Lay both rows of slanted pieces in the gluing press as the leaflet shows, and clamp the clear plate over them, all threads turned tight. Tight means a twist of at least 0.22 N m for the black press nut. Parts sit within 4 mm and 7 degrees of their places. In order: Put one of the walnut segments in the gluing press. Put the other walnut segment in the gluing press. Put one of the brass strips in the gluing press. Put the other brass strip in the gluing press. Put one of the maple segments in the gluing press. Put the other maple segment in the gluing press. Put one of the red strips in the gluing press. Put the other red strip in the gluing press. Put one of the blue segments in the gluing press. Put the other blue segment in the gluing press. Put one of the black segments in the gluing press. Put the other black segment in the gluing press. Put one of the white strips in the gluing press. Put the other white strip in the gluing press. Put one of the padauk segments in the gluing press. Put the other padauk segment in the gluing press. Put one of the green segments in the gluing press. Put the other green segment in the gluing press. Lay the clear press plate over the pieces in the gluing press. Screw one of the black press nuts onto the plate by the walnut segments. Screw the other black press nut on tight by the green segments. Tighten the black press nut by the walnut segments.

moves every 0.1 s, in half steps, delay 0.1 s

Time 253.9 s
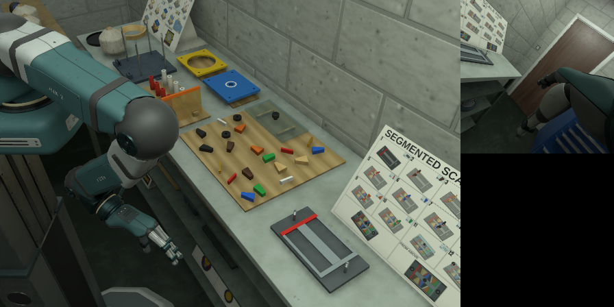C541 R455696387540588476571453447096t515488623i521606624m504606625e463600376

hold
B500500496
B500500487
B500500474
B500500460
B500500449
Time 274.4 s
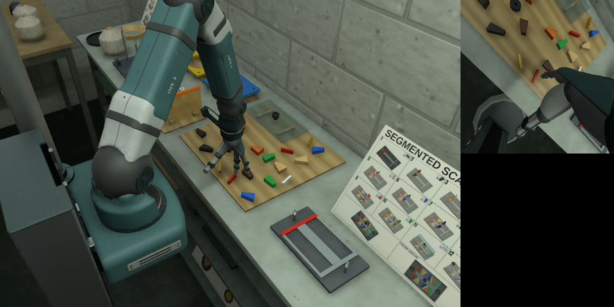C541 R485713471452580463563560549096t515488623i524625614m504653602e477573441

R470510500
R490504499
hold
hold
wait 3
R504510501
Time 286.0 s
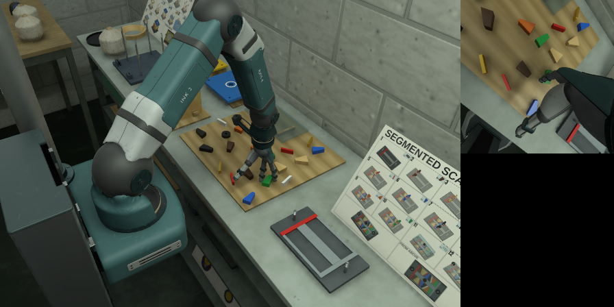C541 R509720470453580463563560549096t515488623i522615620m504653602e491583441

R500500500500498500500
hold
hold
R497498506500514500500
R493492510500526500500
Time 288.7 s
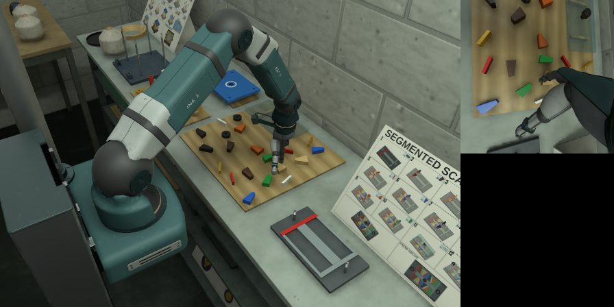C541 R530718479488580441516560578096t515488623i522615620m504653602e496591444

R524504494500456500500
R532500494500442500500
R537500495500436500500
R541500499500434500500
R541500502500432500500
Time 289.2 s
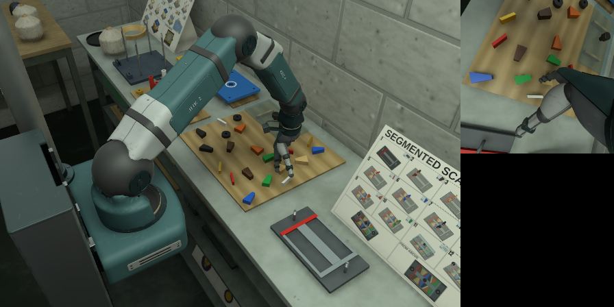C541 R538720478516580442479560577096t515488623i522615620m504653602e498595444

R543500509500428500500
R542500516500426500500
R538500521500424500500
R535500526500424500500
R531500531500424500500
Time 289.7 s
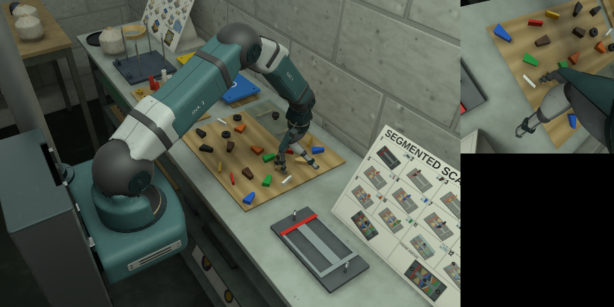C541 R551720482549580465435560546096t515488623i522615620m504653602e500599445

R527500535500424500500
R522500538500428500500
R514500539500430500500
R509500541501432499500
R505500539501434499500
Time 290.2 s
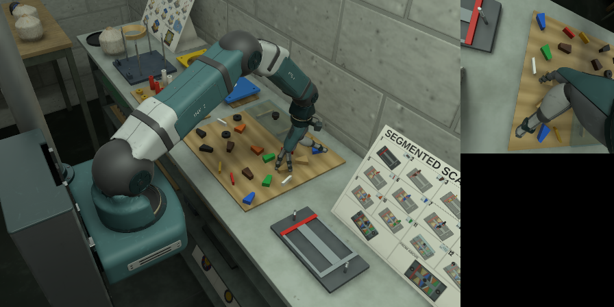C541 R557720494560580504420560494096t515488623i522615620m504653602e501604447

R501500535500438500500
R496500531500446500500
R497500519500468500500
hold
hold
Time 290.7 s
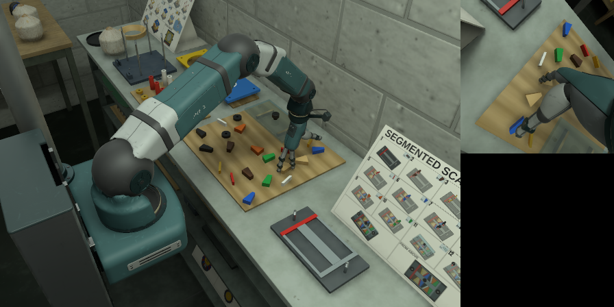C541 R557720502552580529430560460096t515488623i522615620m504653602e500607450

R500500500501500499500
hold
hold
hold
R502496491500516500500
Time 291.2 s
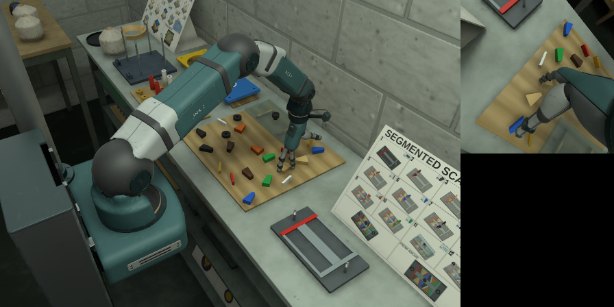C541 R557720503552580530431560460096t515488623i522615620m504653602e500607450

R505492486500528500500
R498474487500522500500
R483458492500506500500
R443466492500496500500
R407484490499492501500
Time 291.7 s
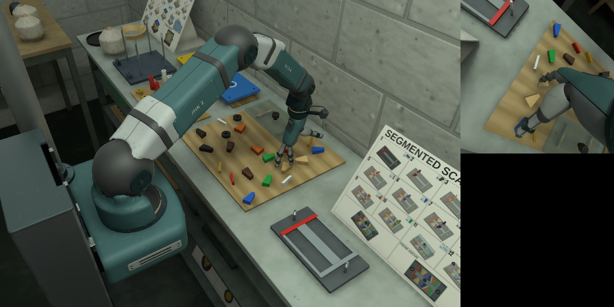C541 R554714500556580523426561470096t515488623i522615620m504653602e499602448

R390494488499490501500
R395500489500490500500
R416508489500492500500
R440512492499492501500
R469510496
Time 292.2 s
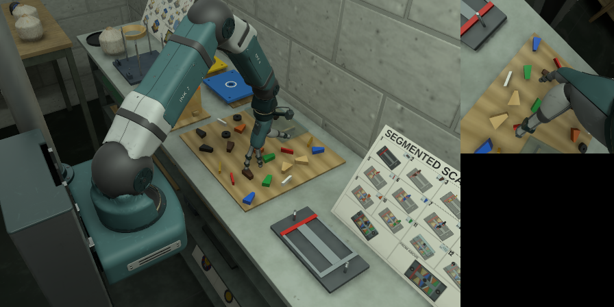C541 R528714497554580528429561464096t515488623i522615620m504653602e487588449

R490504499
R499500501
hold
hold
hold
hold
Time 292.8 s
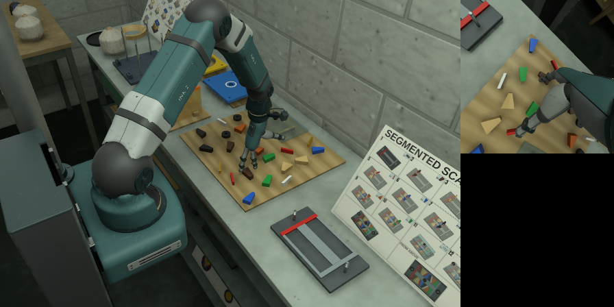C541 R526714497553580528429560463096t515488623i522615620m504653602e485587449

R500510500
R497520500
R497524500
R500522500500502500500
R504514490500520500500
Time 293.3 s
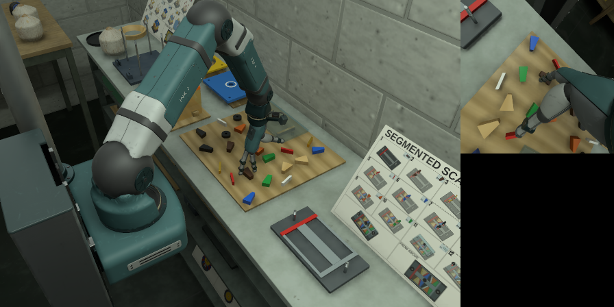C541 R525718497553580528429560463096t515488623i522615620m504653602e486590451

R506506478500540500500
R507500471500552500500
R504498469500558500500
R500500467500562500500
R497500468500562500500
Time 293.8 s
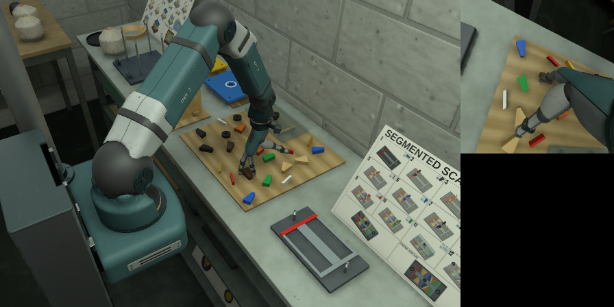C541 R527720490560580503420560495096t515488623i522615620m504653602e487590450

R491500468500564500500
R487500470500564500500
R484498473500562500500
R483500474500558500500
R482500478500554500500
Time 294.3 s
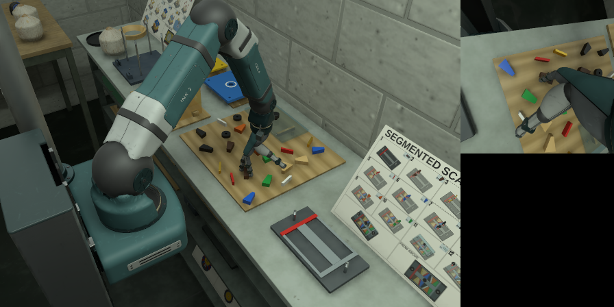C541 R523720480552580469431560541096t515488623i522615620m504653602e488588448

R483500483500548500500
R490500491500530500500
hold
hold
hold
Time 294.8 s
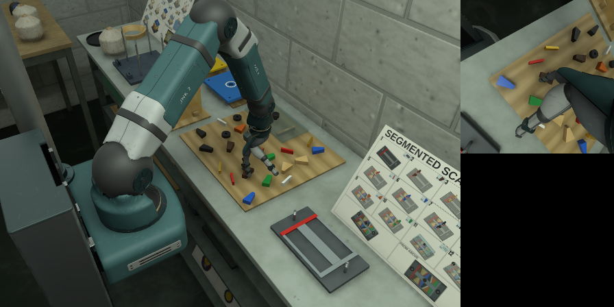C541 R520720477541580456446560559096t515488623i522615620m504653602e488587447

hold
R506498505500484500500
R511492512500472500500
R505472518500478500500
R497456530500484500500
R483466570500476500500
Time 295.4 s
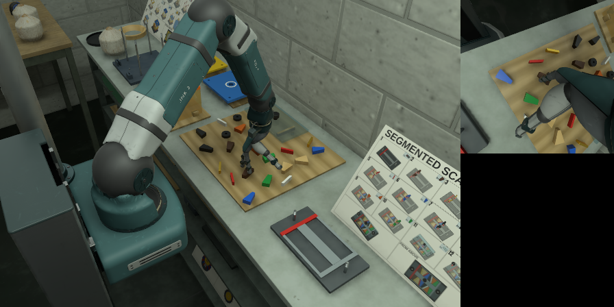C541 R521716480547580463438560550096t515488623i522615620m504653602e487586447

R471486614500462500500
R464498634499456501500
R465502629500456500500
R470508602500466500500
R477514571501478499500
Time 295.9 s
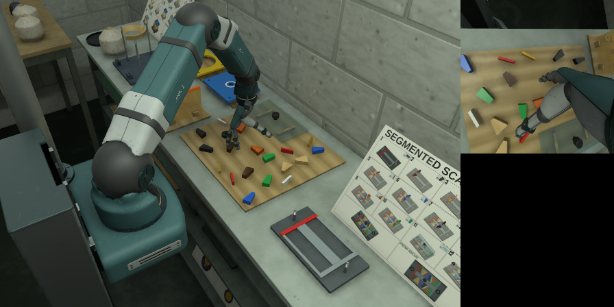C541 R514713511557580481424560525096t515488623i522615620m504653602e479593457

R488510538
hold
R500500500
R500500497500500500500
R500500500
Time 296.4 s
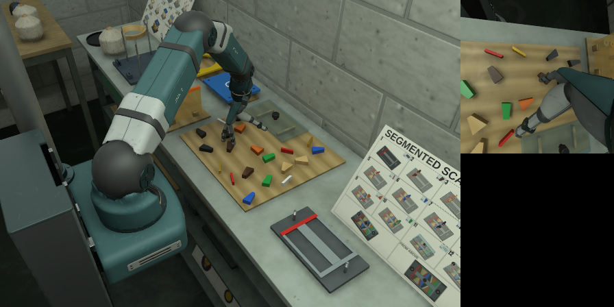C541 R511714518558580485423560520096t515488623i522615620m504653602e477599461

hold
hold
hold
R501510501
R503520503
R501524501
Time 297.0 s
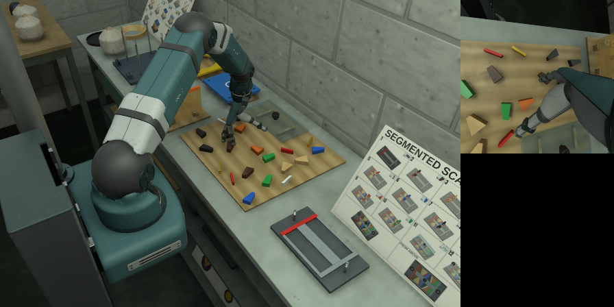C541 R511716518558580485423560520096t515488623i522615620m504653602e477600462

R501522499500504500500
R495514488500522500500
R489506479500542500500
R484500475501554499500
R481500473500560500500
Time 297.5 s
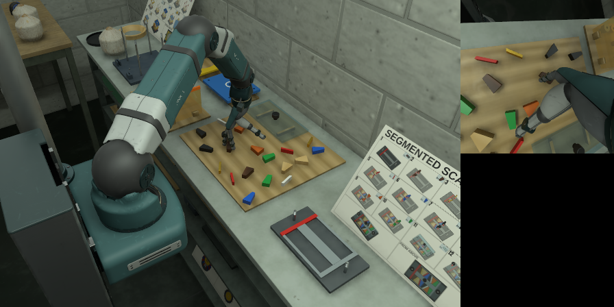C541 R509720514552580470431560540096t515488623i522615620m504653602e477601462

R477498477500562500500
R475498480500564500500
R471500482500566500500
R468500485500568500500
R465500491500570500500
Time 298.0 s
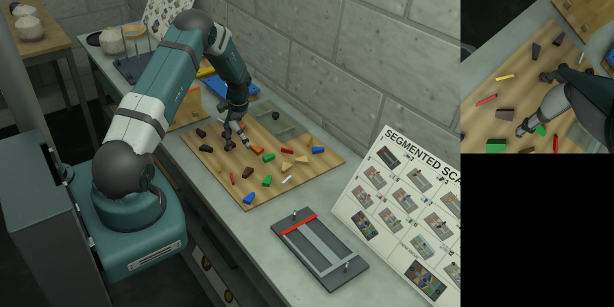C541 R502720508529580447462560570096t515488623i522615620m504653602e476598461

R463500494500572500500
R463500499500574500500
R463498505500574500500
R462500509500574500500
R465500515500574500500
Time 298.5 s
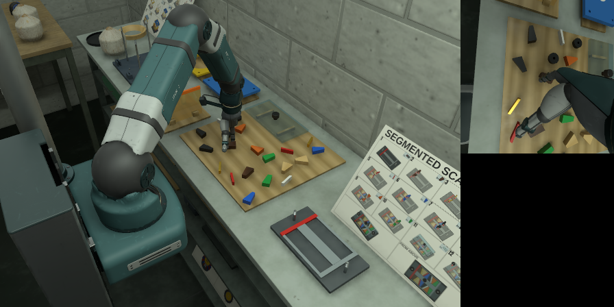C541 R491720508489580441515560578096t515488623i522615620m504653602e474595460

R467500519500574500500
R472500523500574500500
R476500527500574500500
R479500530500574500500
R482500532500572500500
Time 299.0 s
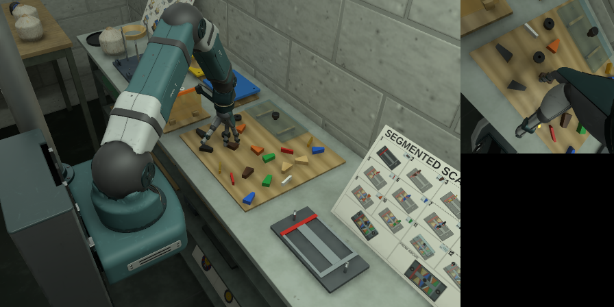C541 R481720515453580462562560550096t515488623i522615620m504653602e471595461

R486500533500570500500
R493500534500566500500
R498500533500564500500
R500500533500564500500
R503500530500562500500
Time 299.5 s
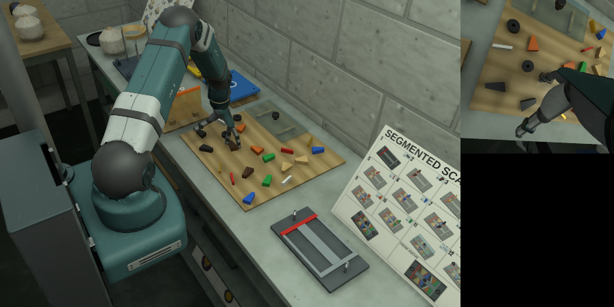C541 R478720525440580497580560503096t515488623i522615620m504653602e469597463

R507500528501558499500
R510500525501550499500
R508498515500530500500
R502500504500510500500
R500500500
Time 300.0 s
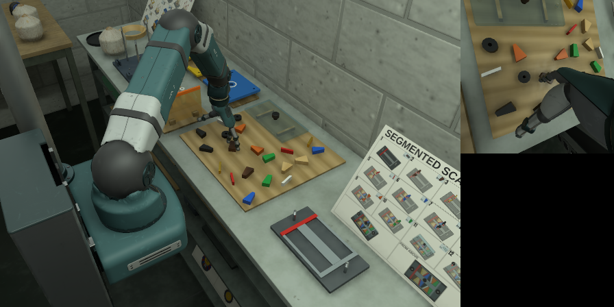C541 R480720532444580521574560471096t515488623i522615620m504653602e468599465

hold
R501498499500498500500
R498498493500486500500
R495492488500476500500
R500474492500486500500
R511458499500506500500
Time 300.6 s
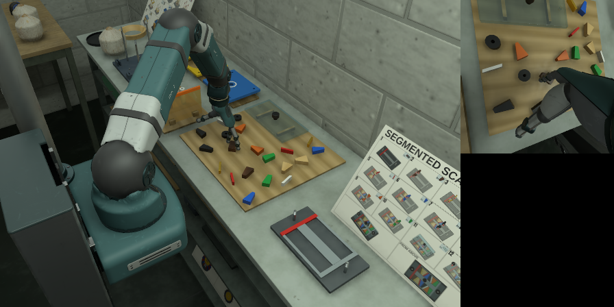C541 R479719531442580516577560478096t515488623i522615620m504653602e468598464

R530466508500532500500
R549484517500556500500
R566496522500574500500
R578500521500586500500
R582500517500586500500
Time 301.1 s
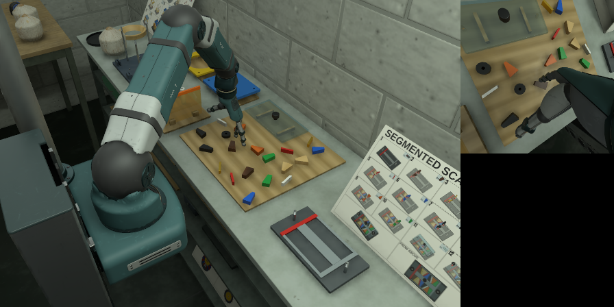C541 R490713534452580536564560452096t515488623i522615620m504653602e471597462

R580502510500580500500
R571508505500566500500
R559514499500552500500
R535510497500528500500
hold
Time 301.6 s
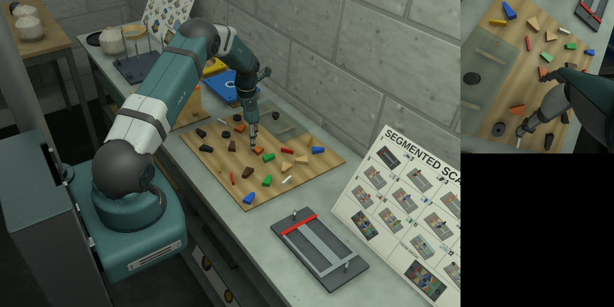C541 R511714537485580558519560422096t515488623i522615620m504653602e479604463

hold
R497500500500500500500
hold
R500500500
hold
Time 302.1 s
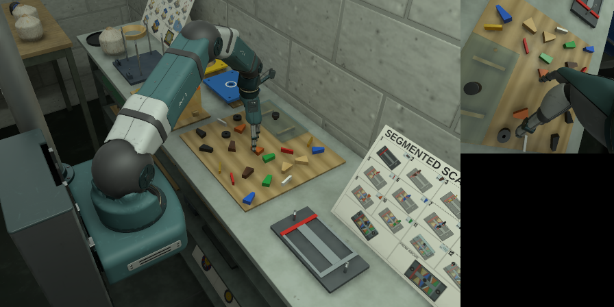C541 R513715537487580558516560422096t515488623i522615620m504653602e479605463

hold
R500510500
R499518501
R499524501
R497522500501496499500
R488514495501478499500
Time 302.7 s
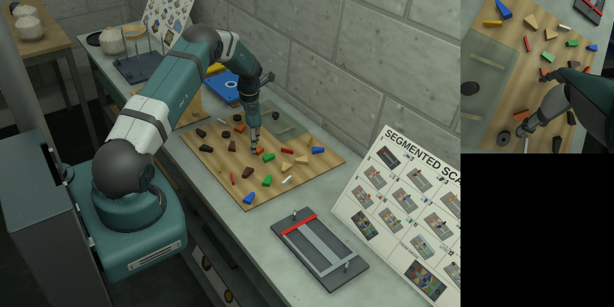C541 R512719538487580558517560422096t515488623i522615620m504653602e480607463

R477504490500460500500
R472500483500448500500
R473498479500442500500
R477498474500438500500
R478500470500436500500
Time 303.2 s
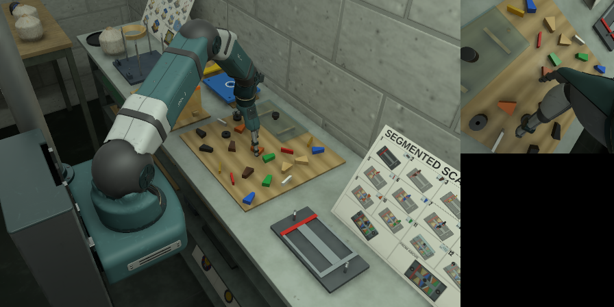C541 R505720533464580548548560436096t515488623i522615620m504653602e479604463

R484500467500434500500
R487500464500432500500
R491498462500430500500
R495498461499430501500
R502500459499430501500
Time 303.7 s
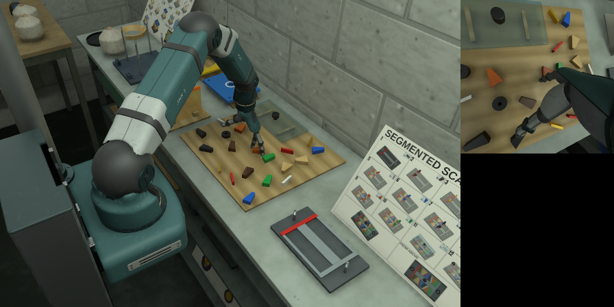C541 R501720523442580517577560478096t515488623i522615620m504653602e479599460

R506500460500430500500
R512500462500430500500
R516500464500430500500
R521500468500432500500
R522500472500436500500
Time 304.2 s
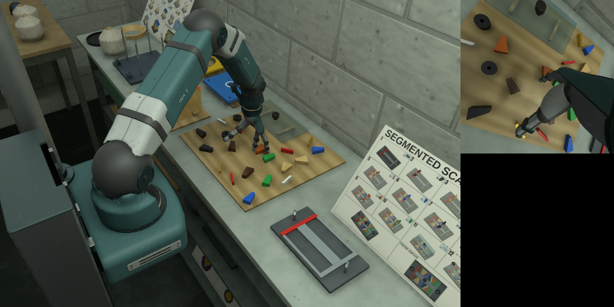C541 R503720511444580478575560529096t515488623i522615620m504653602e482597457

R525500474499438501500
R526498477499440501500
R526500483500444500500
R525500487500450500500
R515500492500470500500
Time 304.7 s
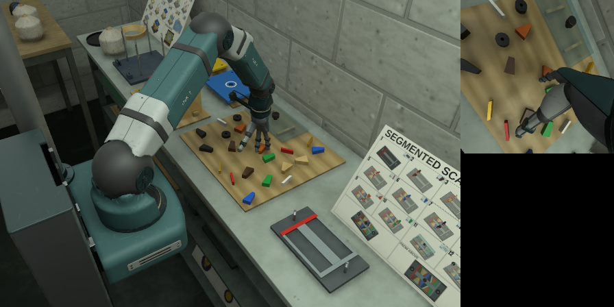C541 R511720504464580452548560564096t515488623i522615620m504653602e486598456

R505500497500490500500
hold
hold
R493498505500514500500
R488492508500524500500
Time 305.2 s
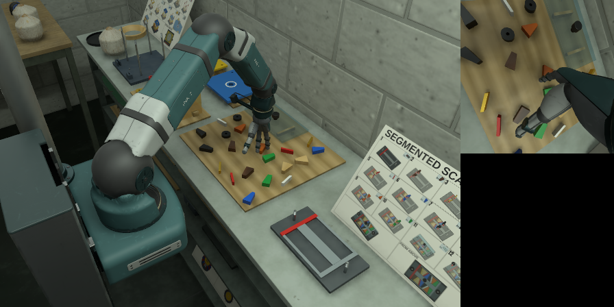C541 R512720503468580449543560567096t515488623i522615620m504653602e487598455

R490474505
R500460497500498500500
R515468484500478500500
R527484473500462500500
R536492468500448500500
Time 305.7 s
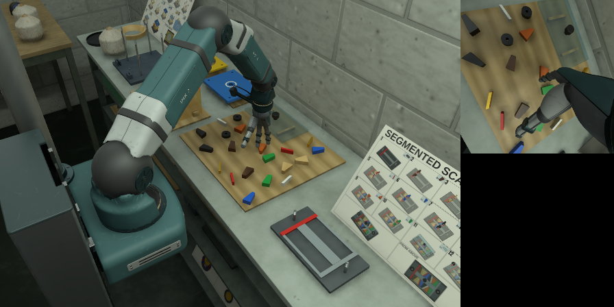C541 R513713502469580449542560568096t515488623i522615620m504653602e485594453

R545496465500438500500
R548500468500432500500
R549502472499430501500
R547502478499434501500
R543502482500442500500
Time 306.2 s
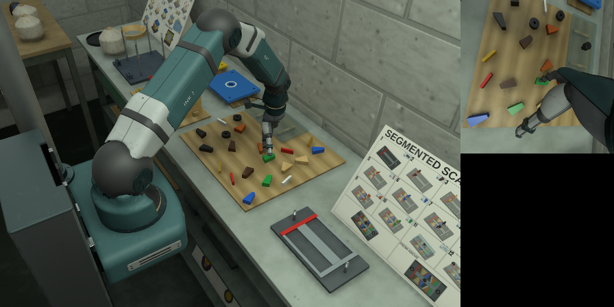C541 R527713493503580440496560580096t515488623i522615620m504653602e490593450

R533506487500452500500
R525510490500464500500
R514510496500480500500
R504504498
hold
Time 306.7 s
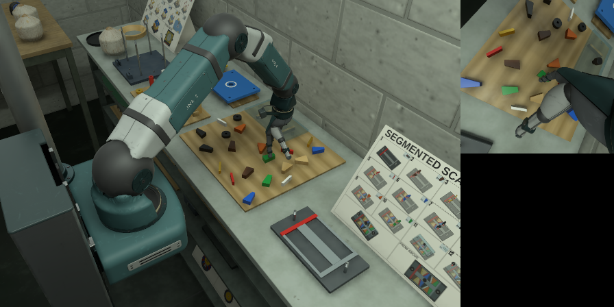C541 R534715491522580444470560574096t515488623i522615620m504653602e493596449

R500498500
hold
hold
hold
R500510500
R501520501
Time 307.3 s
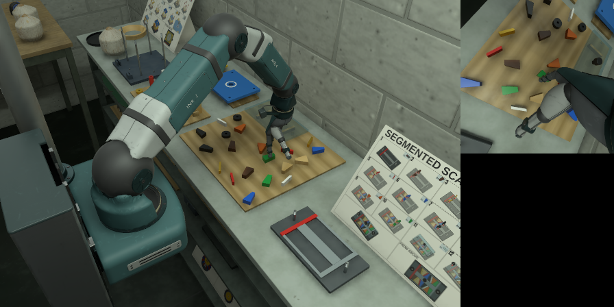C541 R534714491522580444470560574096t515488623i522615620m504653602e493596449

R501526501
R500524500500504500500
R487514496500524500500
R474504493500546500500
R466500493501558499500
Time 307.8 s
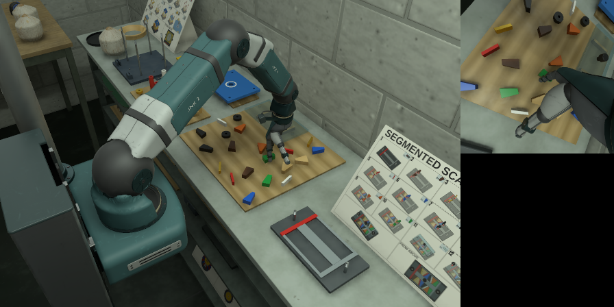C541 R533720491518580442476560576096t515488623i522615620m504653602e494599451

R463500496500564500500
R462500501500566500500
R461500505500570500500
R460498512500572500500
R460498518500574500500
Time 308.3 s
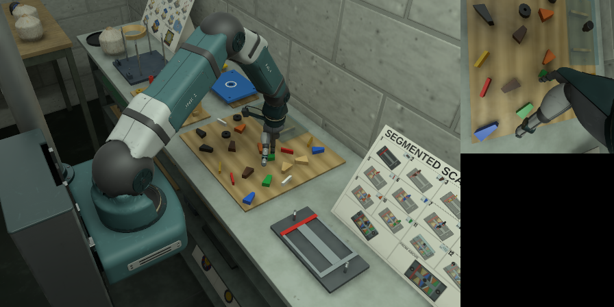C541 R522720491483580442523560576096t515488623i522615620m504653602e492595450

R462500525500576500500
R466500529500576500500
R471500533500576500500
R475500537500576500500
R481500539500574500500
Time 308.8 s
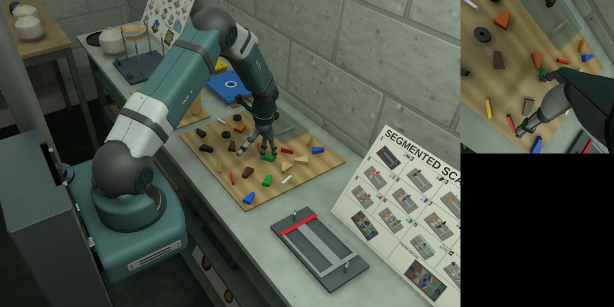C541 R511720498449580467567560543096t515488623i522615620m504653602e487594452

R488500540500572500500
R494500540500568500500
R498500538500564500500
R503500535500562500500
R505500531500554500500
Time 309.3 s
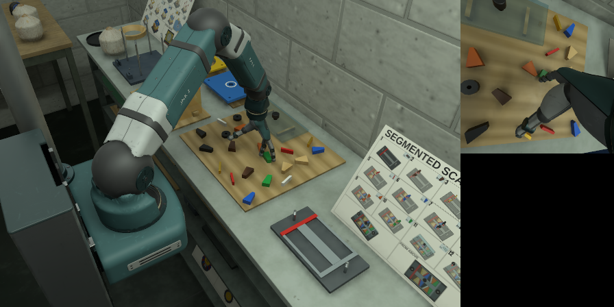C541 R507720511440580505579560492096t515488623i522615620m504653602e485595455

R504500520500532500500
hold
R500500500501502499500
hold
hold
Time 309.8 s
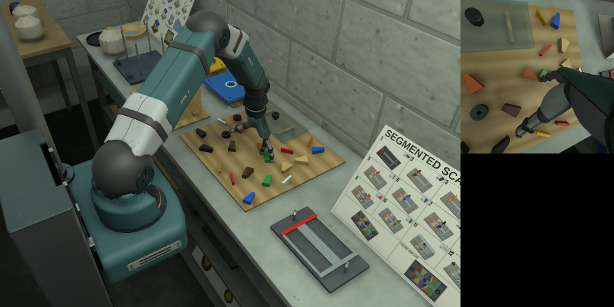C541 R508720516443580521575560472096t515488623i522615620m504653602e484597456

R498498493500486500500
R496492486500474500500
R490472491
R478456504500498500500
R452466521500516500500
